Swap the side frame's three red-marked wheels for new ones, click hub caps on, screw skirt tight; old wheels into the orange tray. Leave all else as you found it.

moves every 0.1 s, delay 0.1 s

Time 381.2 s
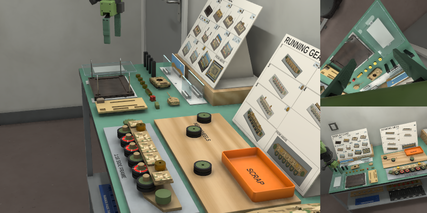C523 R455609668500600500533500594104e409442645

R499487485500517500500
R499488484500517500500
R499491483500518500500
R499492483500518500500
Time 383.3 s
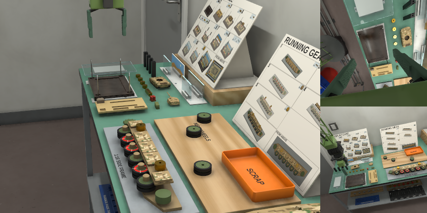C523 R454600639500600500597500524104e409431624

B500484500
B500476500
B499469500
B499463501
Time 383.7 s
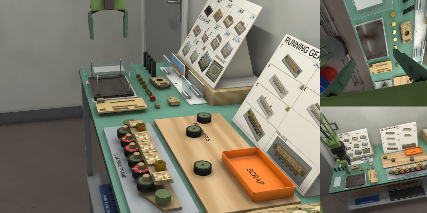C523 R456600629500600500597500524104e411431614

B500456501
B499450500
B499446500
B500442501
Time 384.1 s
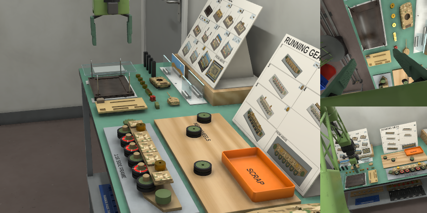C523 R461600608500600500597500525104e416431594

R501501501 B499439501
B498437500
B499435500
B500434501
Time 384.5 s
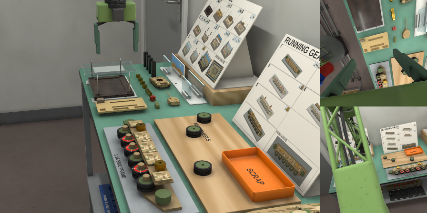C523 R467600582500600500597500525104e422431567

B499435501
B498437501
B499439501
B499442500
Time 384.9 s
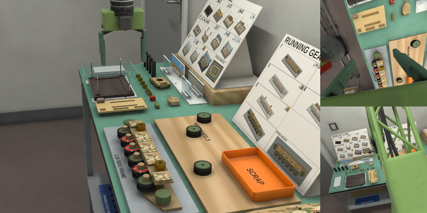C523 R474600555500600500597500525104e429431540

B499447500
B499452500
B499457501
B500463501
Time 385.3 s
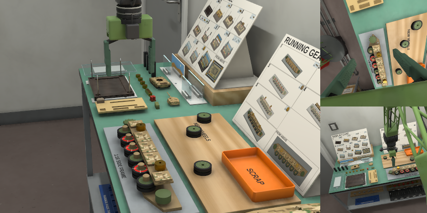C523 R479600534500600500597500525104e434431518

B499470500
B499477500
B500484500
B500492500
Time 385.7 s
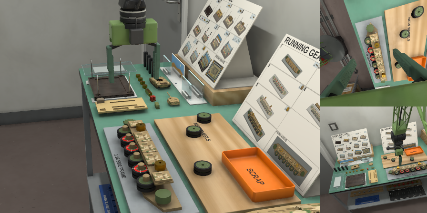C523 R481600523500600500597500525104e437431508

hold
hold
hold
hold
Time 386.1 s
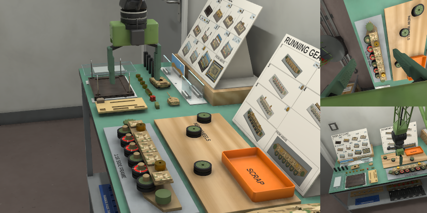C523 R481600523500600500597500525104e437431508

hold
hold
R503502497
R506505494
R506514494
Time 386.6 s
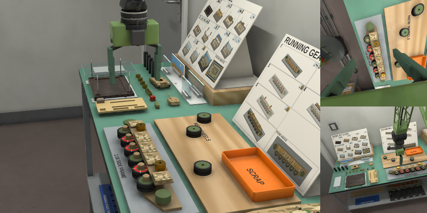C523 R482601522500600500597500525104e438432507

R504522497
R502529499500501500500
R501531499
R501526499
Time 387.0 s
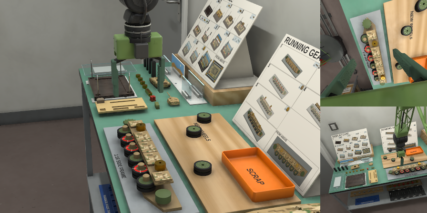C523 R484611520500600500597500524104e445442508

R500518500
R499510500
R499506500
R500503500
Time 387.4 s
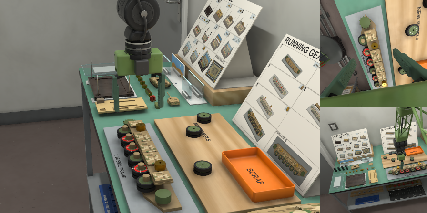C523 R484618520500600500597500524104e447446509

hold
hold
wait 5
R501501505500500500460
R503503510500501500460
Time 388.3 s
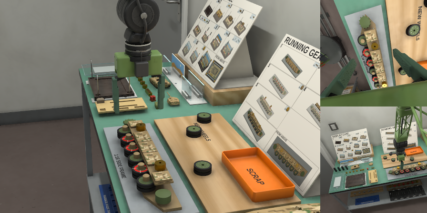C523 R484619521500600500597500524104e447447509

R502511510500501500460
R501521506500500500460
R501529503500500500460
R501531502500501499470
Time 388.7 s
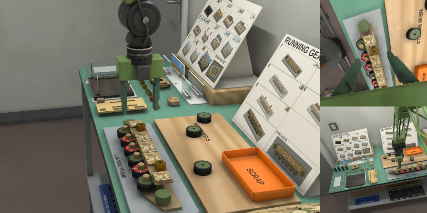C523 R485626524500600500597500524057e451454513

R500525500
R500517500500500500500
R500511500
R500507500
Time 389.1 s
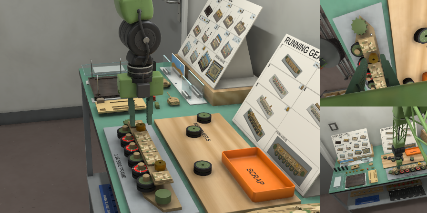C523 R485635524500600500597500523034e455461514

hold
hold
hold
R500500500500492500466
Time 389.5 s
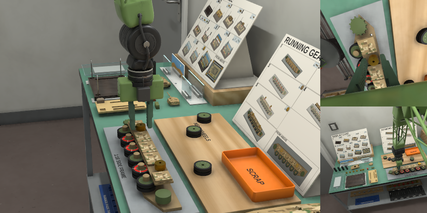C523 R485637524500600500597500523034e455462514

R500500500500482500500
R500500500500472500500
R500500500500465500500
R500500500500462500500
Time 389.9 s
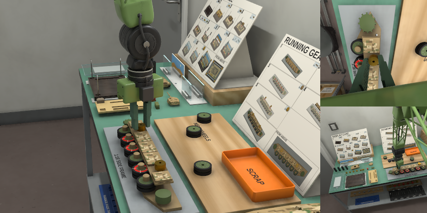C523 R485637524500600500581500559024e455462514

R500500500500462500500
R500500500500462500500
R500500500500462500500
R500500500500462500500
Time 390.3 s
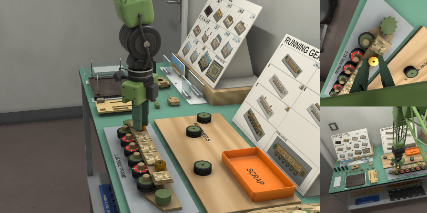C523 R485637524500600500534500594024e455462514

R500500500500462500500
R500500500500462500500
R500500500500462500500
R500500500500461500500
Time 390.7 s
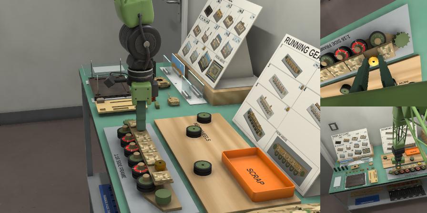C523 R485637524500600500483500599024e455462514

R500500500500461500500
R500500500500462500500
R500500500500462500500
R500500500500462500500
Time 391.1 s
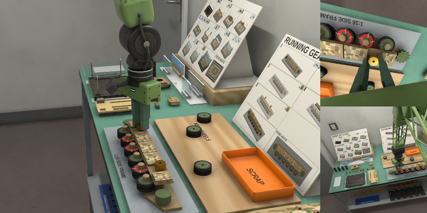C523 R485637524500600500426500567024e455462514

R500500500500462500500
R500500500500462500500
R500500500500462500500
R500500500500461500500
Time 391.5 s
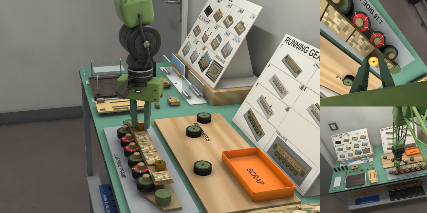C523 R485637524500600500401500514024e455462514

R500500500500461500500
R500500500500462500500
R500500500500462500500
R500500499500462500500
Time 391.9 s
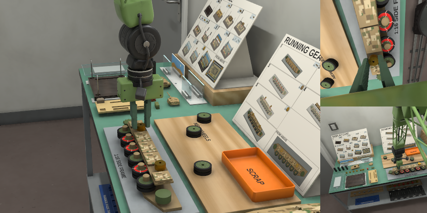C523 R485637524500600500407500463024e455462514

R500500499500462500500
R500500500500462500500
R500500500500462500500
R500500500500462500500
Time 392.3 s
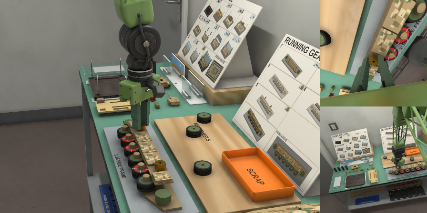C523 R485637524500600500443500418024e455462514

R500500500500462500500
R500500500500461500500
R500500500500464500500
R500500500500478500500
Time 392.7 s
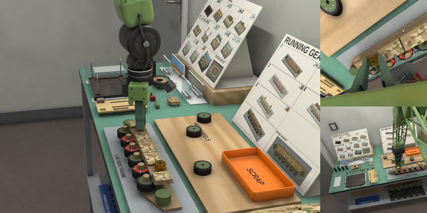C523 R485637524500600500505500400024e455462514

hold
hold
hold
R500500500500508500510
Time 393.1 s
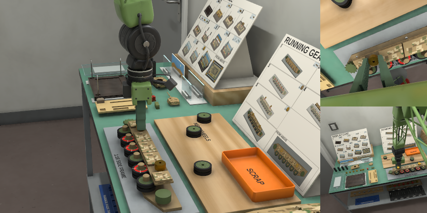C523 R485637524500600500511500401024e455462514

R500500500500518500500
R500500500500528500500
R500500500500535500500
R500500500500538500500
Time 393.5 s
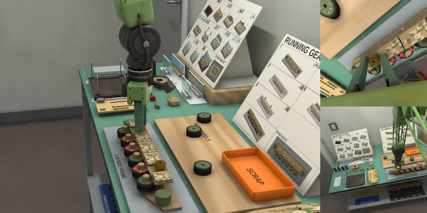C523 R485637524500600500472500404034e455462514

R500500500500539500500
R500500500500539500500
R500500500500539500500
R500500500500539500500
